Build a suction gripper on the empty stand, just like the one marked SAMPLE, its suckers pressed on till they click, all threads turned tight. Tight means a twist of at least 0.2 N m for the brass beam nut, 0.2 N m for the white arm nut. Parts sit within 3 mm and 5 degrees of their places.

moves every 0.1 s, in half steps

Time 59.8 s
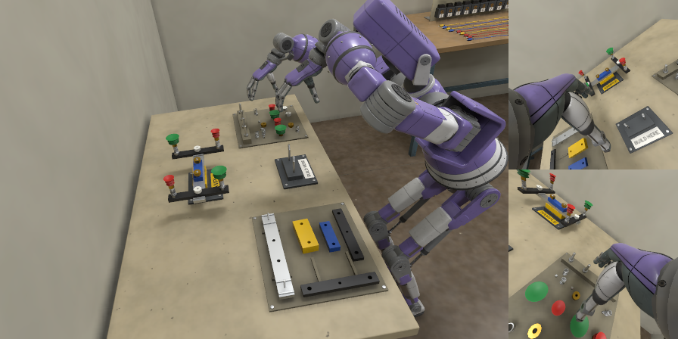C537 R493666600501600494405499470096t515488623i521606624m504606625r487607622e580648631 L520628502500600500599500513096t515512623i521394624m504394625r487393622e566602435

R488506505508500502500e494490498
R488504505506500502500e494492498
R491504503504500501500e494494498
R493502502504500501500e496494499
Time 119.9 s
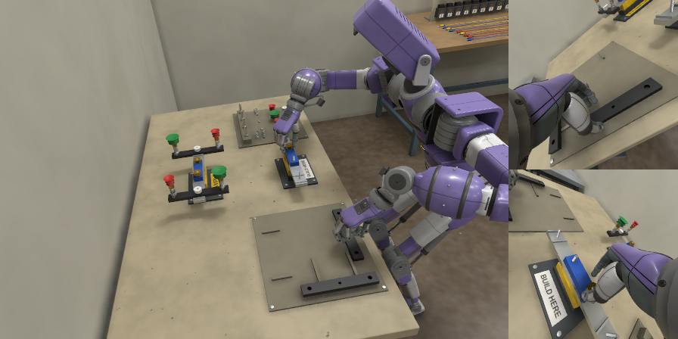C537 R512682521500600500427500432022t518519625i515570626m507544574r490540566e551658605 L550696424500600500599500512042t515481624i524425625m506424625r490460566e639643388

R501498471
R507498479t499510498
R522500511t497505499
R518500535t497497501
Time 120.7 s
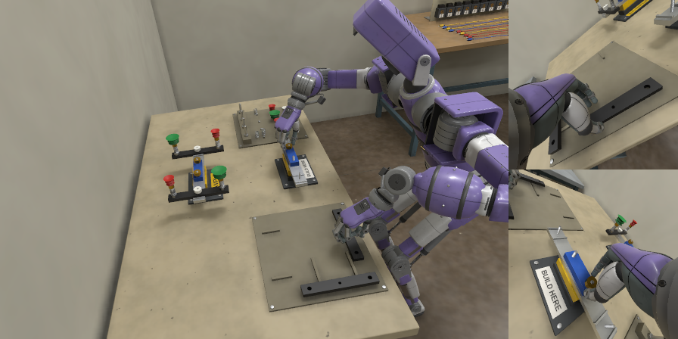C537 R513681524500600500427500431018t515524624i515570626m507544574r490540566e554658608 L549696423500600500599500512042t515481624i524425625m506424625r490460566e639643388

Rt500499500
hold
R500502500
R500504500501496498500
R499504502t500505500i500494500
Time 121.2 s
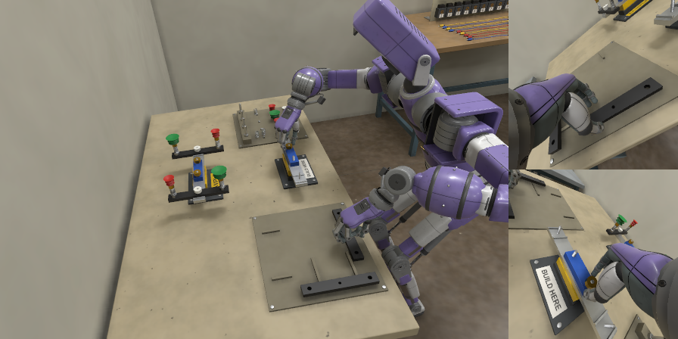C537 R513682524500600500428500431018t515524624i515570626m507544574r490540566e554658608 L550696423500600500599500512042t515481624i524425625m506424625r490460566e639643388

R499502502500498500500
R500500500i501494500
Rt500504500i500498499
Rt500501500i500496499
Rt501515496i502482495m500500498r500500498
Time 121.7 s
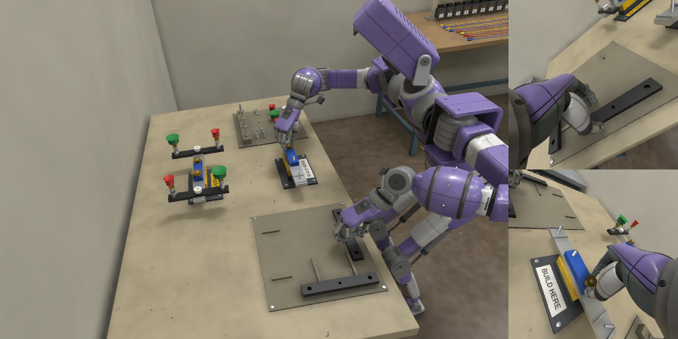C537 R513682524500600500429500430012t515528625i515566626m507544574r490540566e554658608 L549696424500600500599500512042t515481624i524425625m506424625r490460566e639643388

Rt503529488i506469487m500500497r500500497
Rt504534486i507465484m500500497
R501500498500508500500t504537483i508462481m500500497r500500497
R501500498500522500500t504539482i508461479m500500497r500500497
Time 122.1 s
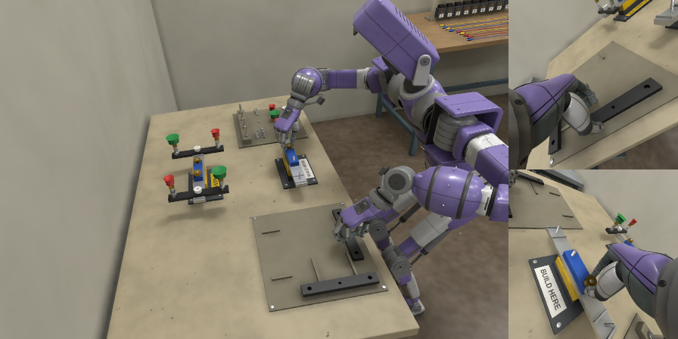C537 R513682524500600500425500434011t515528625i515564626m507544571r490540562e554658608 L549696424500600500599500512042t515481624i524425625m506424625r490460566e639643388

R503500499500532500500m500500497
R503500499500536500500m500500497r500500497
R503498497500538500500
R503498497500538500500m500500497r500501497e485494480
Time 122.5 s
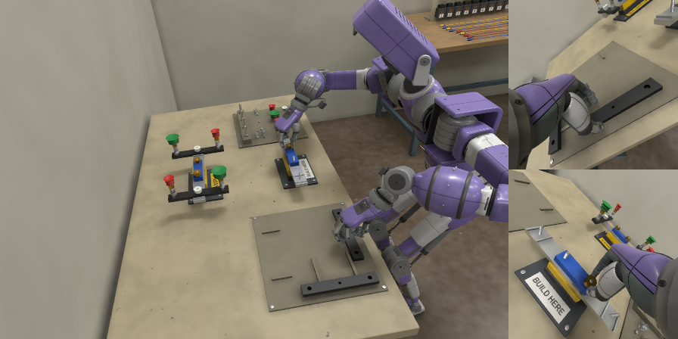C537 R513682525501600500410501456008t511530624i516562625m507544567r490540559e552658605 L549696424500600500599500512042t515481624i524425625m506424625r490460566e639643388

R503498497500536500500
R503498497500538500500t510537482i507464481m500500497r500501498
R503498497500538500500
R503498497499536502500t513535483m500501498r500501499
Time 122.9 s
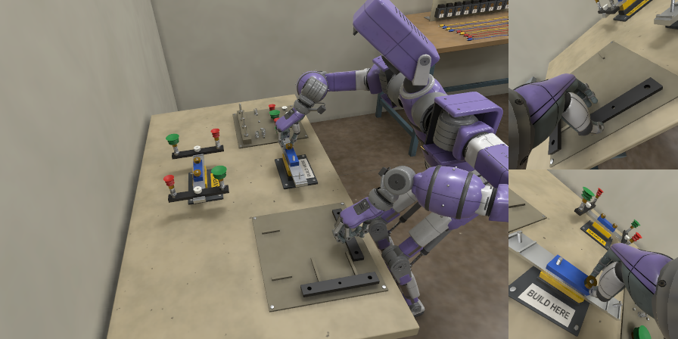C537 R513682525501600500402501483005t506532622i516561625m507544564r490541557e548658601 L549696424500600500599500512042t515481624i524425625m506424625r490460566e639642388

R503498497499528502500
R503498497500514500500t516534484m500501499r500501499
hold
hold
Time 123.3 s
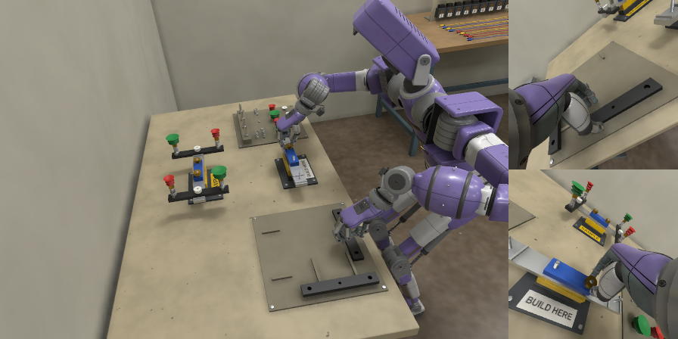C537 R513682525500600500400500492006t506533622i516561625m507545563r490543556e547658598 L549696424500600500599500512042t515481624i524425625m506424625r490460566e639642388

R503498497500516500500t518534484r500501500e490482486
R503498497500532500500e483474480
R503498497501538498500e481470475
R502498494501536498500e481472468
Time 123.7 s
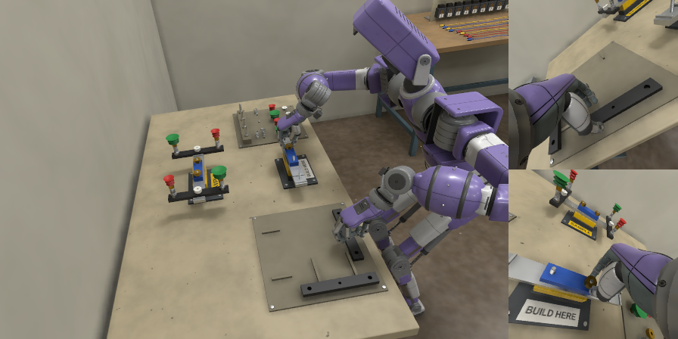C537 R513682525500600500401500513006t507532623i517562625m507545563r490543556e544654595 L549696424500600500599500512042t515481624i524425625m506424625r490460566e639642388

R501498496500522500500t519534483i507464480
hold
hold
R500500500500500500500t521535483i506465481
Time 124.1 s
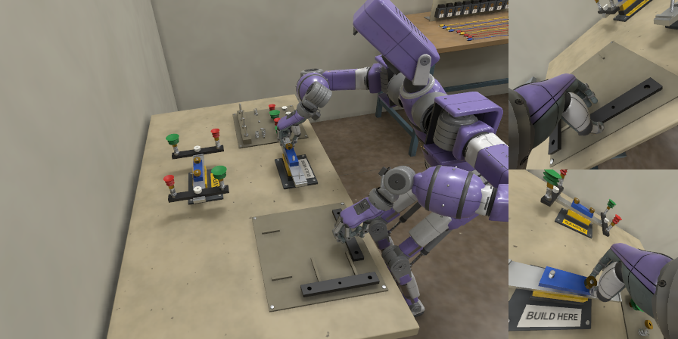C537 R513682525499600500402499519006t506532622i517562625m507545563r490543556e543652593 L549696424500600500599500512042t515481624i524425625m506424625r490460566e639642388

hold
Rt522535482
hold
R500500500500500500500
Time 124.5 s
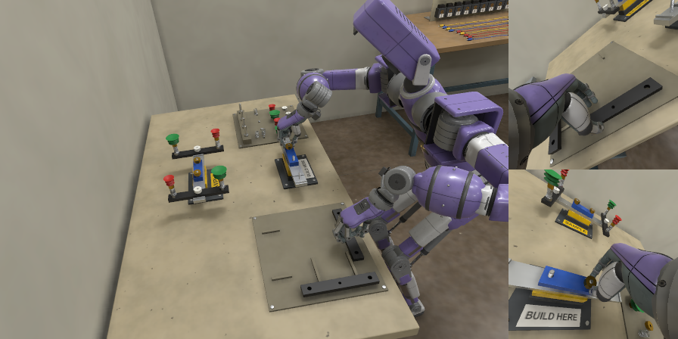C537 R513682525499600499402499518006t507532623i517561625m507545563r490543556e544652594 L550696424500600500599500512042t515481624i524425625m506424625r490460566e639642388

Rt522536482
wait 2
Rt520535483
Rt512517495i502483494
Rt499500500i500501500
Rt500499500
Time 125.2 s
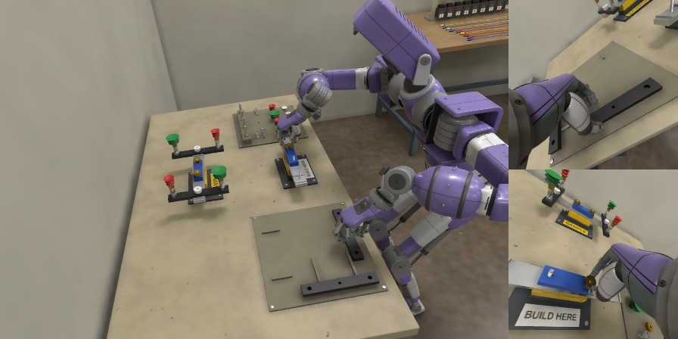C537 R513682525499600499401499517007t508531623i517562625m507545563r490543556e544652595 L550696424500600500599500512042t515481624i524425625m506424625r490460566e639642388

Rt500498500i499502500
Ri500502500
Rt502497500i500503500
Rt505491501i499509500m500499504r500498504
